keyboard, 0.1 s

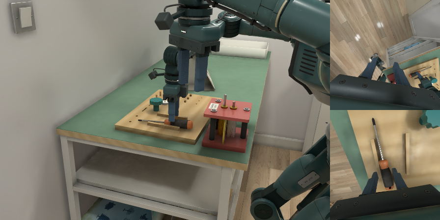R 36 446 1016, 0 100 0, 29 0 96, 40. L 58 205 646, 0 100 1, -53 0 85, 46. Base. Camera 1310, 1 39 92, 100 -1 0

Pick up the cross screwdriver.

R> f7 e1
